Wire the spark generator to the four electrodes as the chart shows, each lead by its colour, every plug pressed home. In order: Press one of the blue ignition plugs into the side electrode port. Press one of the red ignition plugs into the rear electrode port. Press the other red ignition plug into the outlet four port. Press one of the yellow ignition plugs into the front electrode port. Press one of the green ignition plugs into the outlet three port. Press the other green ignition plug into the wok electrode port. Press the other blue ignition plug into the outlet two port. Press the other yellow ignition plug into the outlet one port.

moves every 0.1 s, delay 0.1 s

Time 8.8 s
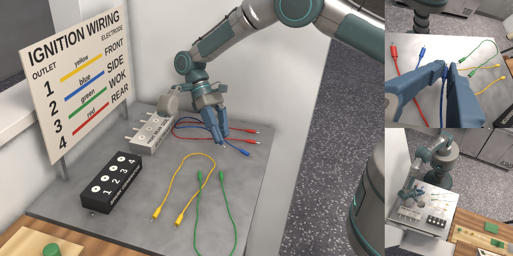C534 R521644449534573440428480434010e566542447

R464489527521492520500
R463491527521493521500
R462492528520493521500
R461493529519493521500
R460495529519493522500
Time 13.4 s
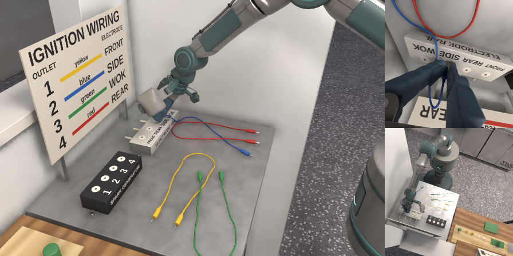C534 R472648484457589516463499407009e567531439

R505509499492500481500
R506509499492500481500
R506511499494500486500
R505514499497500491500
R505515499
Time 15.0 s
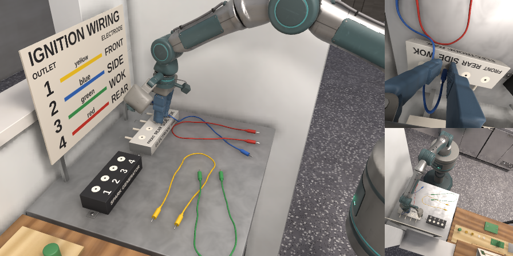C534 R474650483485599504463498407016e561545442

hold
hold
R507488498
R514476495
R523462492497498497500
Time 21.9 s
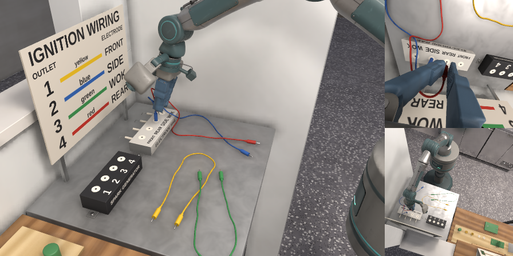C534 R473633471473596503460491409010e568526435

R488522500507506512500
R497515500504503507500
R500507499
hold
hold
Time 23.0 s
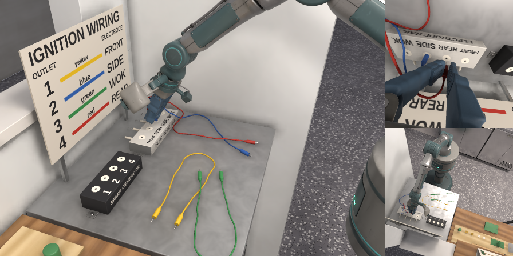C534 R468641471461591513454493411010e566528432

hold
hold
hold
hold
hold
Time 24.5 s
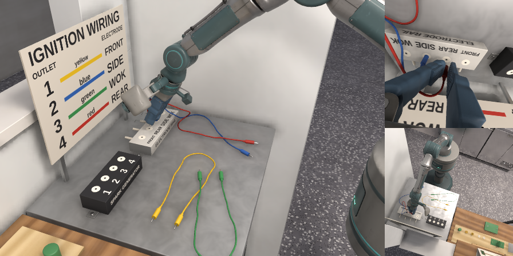C534 R468643471460591514456495410010e565528432

R501505500
R501504500
R501503500
R501503500
R502503499
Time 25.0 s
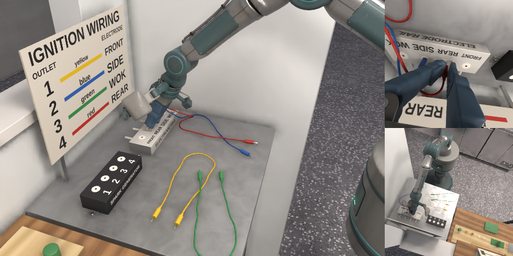C534 R468646471459590515456495410010e564530432

R502502499500500500500
hold
hold
hold
R502503500499500498500
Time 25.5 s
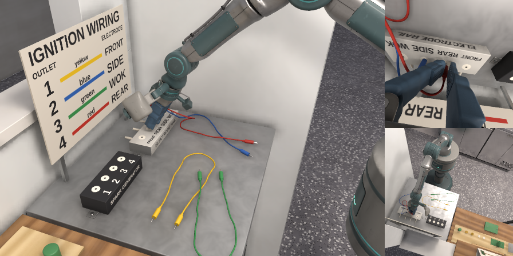C534 R468647471459590515456495410010e564530432

R502506499498500496500
R503509499497500495500
R503510499497500495500
R503512499497499496500
R503514499498499496500
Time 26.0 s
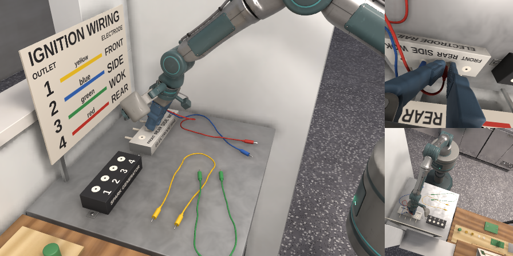C534 R468648471464593512456495410010e563533433

hold
hold
R502504499
R502499499
R501498499
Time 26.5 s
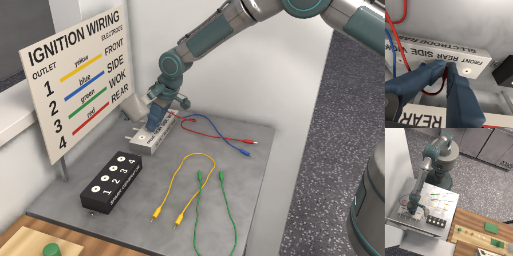C534 R468649471466593511457495410009e562534434

hold
R501498499
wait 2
R501498499500500500510
R501498498500500500506
hold
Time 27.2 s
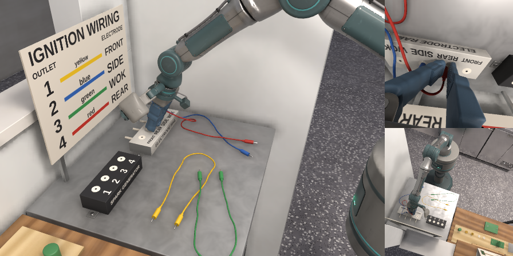C534 R468649471467594511456495410010e562534434

hold
hold
hold
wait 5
R502498501
hold
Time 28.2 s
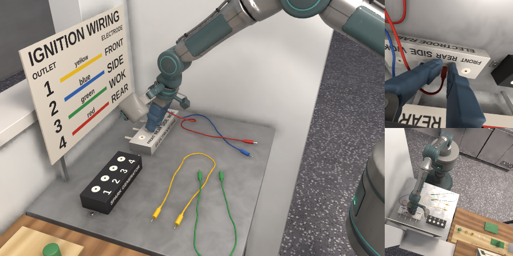C534 R468649471467594511456495410016e562534433

hold
hold
R507488497
R514476495499500500500
R523463491497497496500
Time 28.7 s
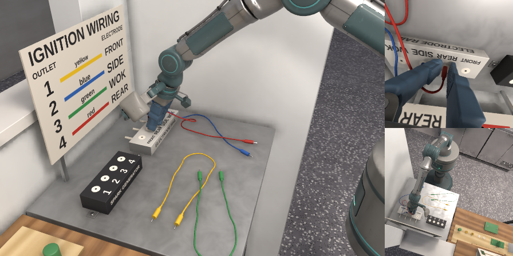C534 R469648471467594511456495410016e563533433

R530458489493494491500
R535456487490491485500
R540458487487489480500
R545462488487487477500
R549465490487487477505
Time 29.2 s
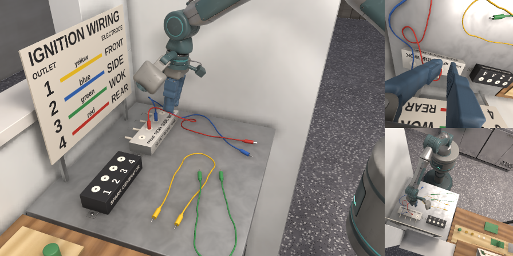C534 R484629465483599497466491407016e571520432

R555472491488488476500
R559479494489488475509
R562492496490489473500
R562504498491489473503
R558517500492489473500
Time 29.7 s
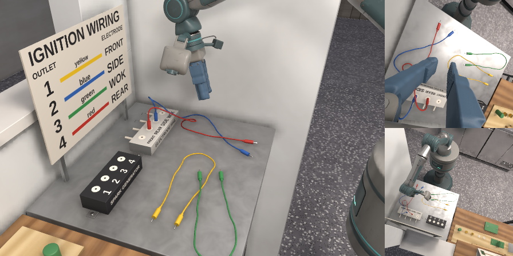C534 R513617461530593478482483403028e573520435

R554525502494490473500
R548534502496490472500
R543539503497490472500
R536544503499490473500
R531545503500491474500
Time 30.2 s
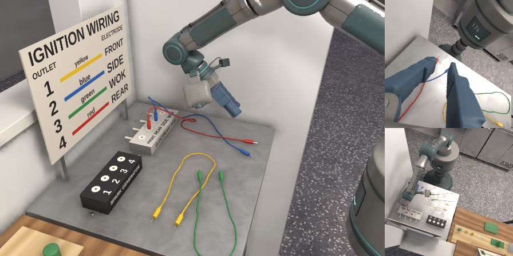C534 R537632463571568480491481402028e565535439

R524541501501492477500
R518534501502494481500
R511523500502496488500
R507514500501497494500
R504506499
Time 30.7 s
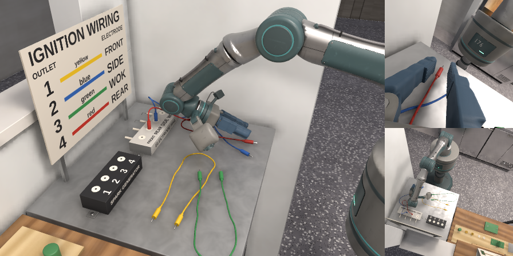C534 R546650464590542490496485401028e555561440

hold
hold
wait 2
R503503503500501500493
R505507505500502500492
R506509504500502500500
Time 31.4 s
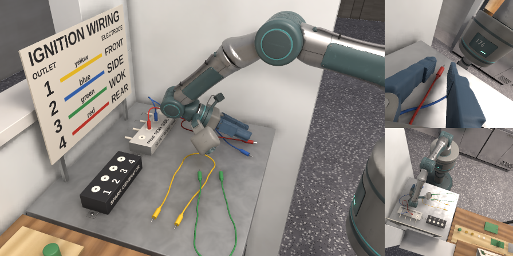C534 R547652464590541490496485401028e555563440

R505507502
R505506500
R505505500
R504505499
R503504499
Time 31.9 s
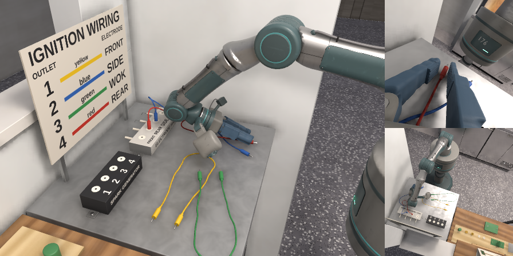C534 R549656465590542489495485401020e555566442

hold
R503503499500500500480
hold
hold
R502501498
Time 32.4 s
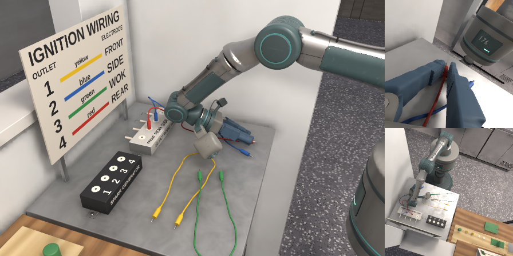C534 R550657466590541490495486401010e555566442

hold
hold
R497491496499502504500
R491481493498503508500
R477472488498505515500
R465471483499507521500
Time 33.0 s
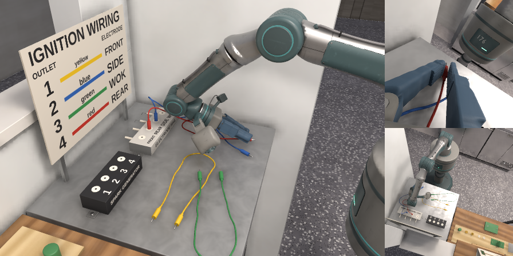C534 R547652464587547486493484402010e556562442

R455475479500508524500
R451479478500509525500
R449484478501509525500
R447486478502509525500
R447488478504510525500
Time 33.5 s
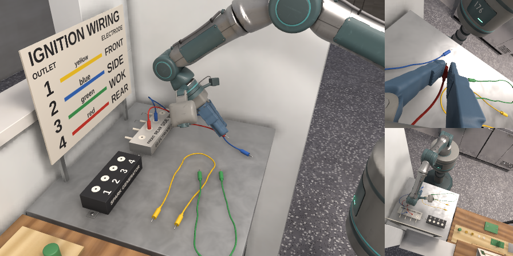C534 R523642453559578476487480403010e559543437

R446489478505510525500
R446490478506510525500
R446491479507510525500
R445492479509511524500
R445493480510511524500
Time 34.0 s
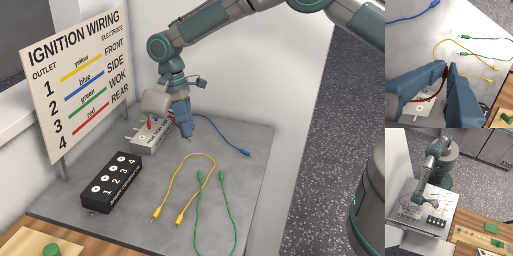C534 R496637443518596479478483404010e563530429

R444494480511511524500
R444495480511511524500
R445497481513512523500
R446500483513512522500
R453503485512511519500
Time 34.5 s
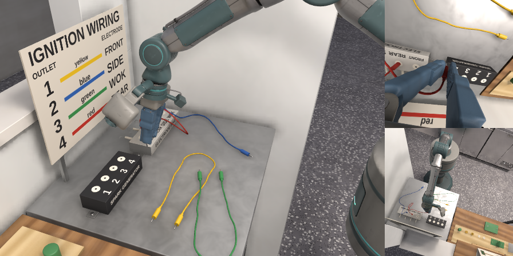C534 R468635433479598498463491407010e563524418

R462506489510509516500
R476507493507506511500
R488506497504503506500
R496504499502501503500
hold
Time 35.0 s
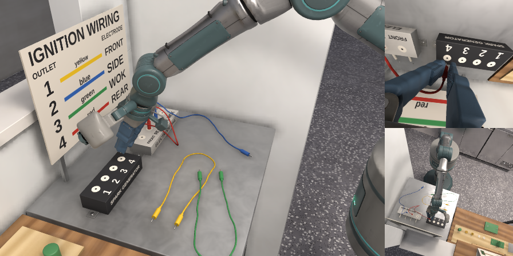C534 R453639429461591514454494411010e559528410

hold
hold
hold
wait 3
R502503501501497500500
R503507500503494500500
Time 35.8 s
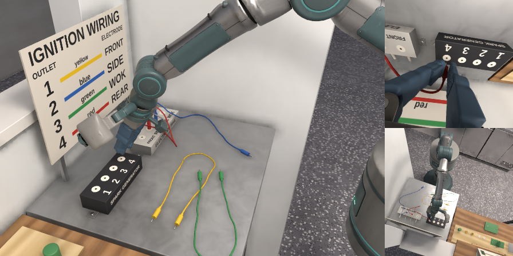C534 R453639428461591514454494411010e559528409

R503509500
R502507500501498501500
R502506500
R502505501500499500500
R502504500
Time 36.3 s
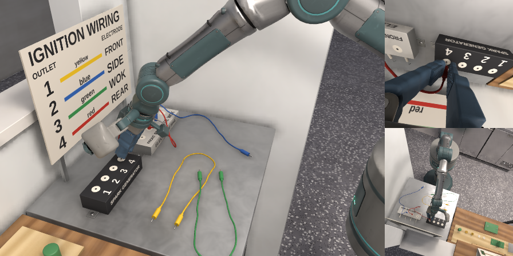C534 R453643428459590514460496409010e558530410

R501503500
hold
R502501500
hold
hold
R502503500498500496500
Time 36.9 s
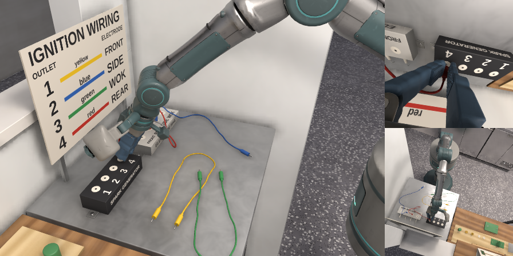C534 R454645429459590514460497408010e557531410

R503507500496500492500
R504509500495500489500
R504510500495500489500
R505512499496500491500
R505514499
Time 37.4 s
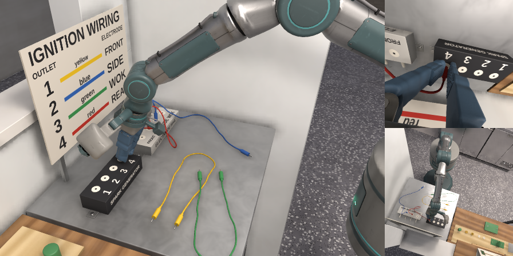C534 R454646428470595510460497408010e555536411

R504511500
R503509500499500498500
R503505500
R502500500
R502499500
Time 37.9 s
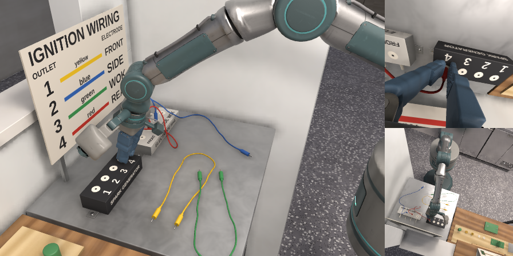C534 R454647428474596508460497408010e554539412

hold
hold
R502499500500500500510
R502499499500500500506
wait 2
R501498501
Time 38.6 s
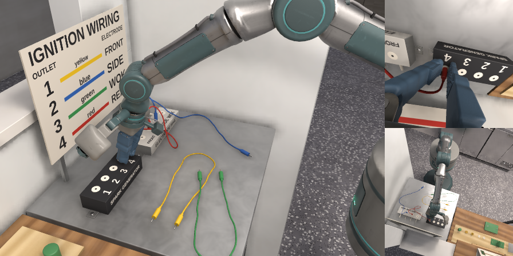C534 R454647428475596508460497409016e554538411

hold
hold
hold
hold
R508487498
R514475495499501499500
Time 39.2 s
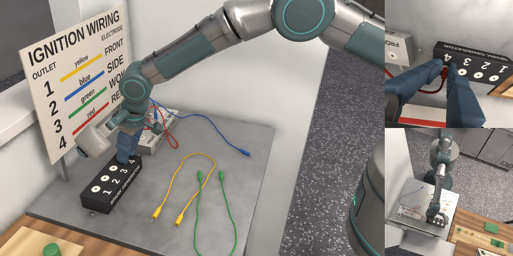C534 R454647428475596508460497408016e554539412

R521464490496505496500
R524463488493511492500
R523465486490516489500
R522469486487520487500
R521472484484522487500
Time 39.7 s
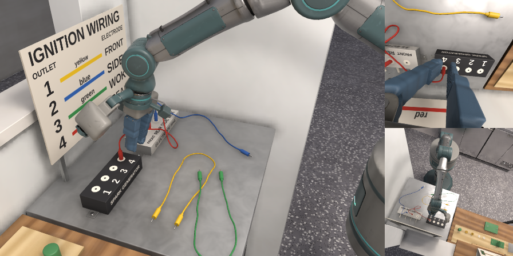C534 R463632423484599503448494415016e559528410

R522474483483522488504
R522476479482522489500
R522479475481522490507
R520487472481522492500
R519495470481522493504
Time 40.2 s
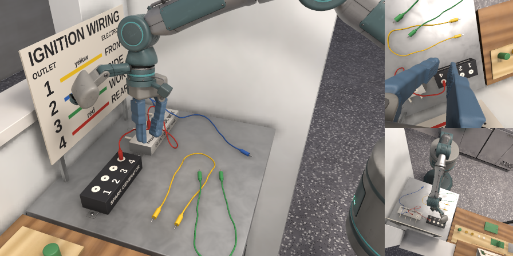C534 R473620414499597477418486444023e562524413

R516505470480522495500
R512513472480523496503
R508521477480523498500
R505524480480523499500
R503526484480522501500
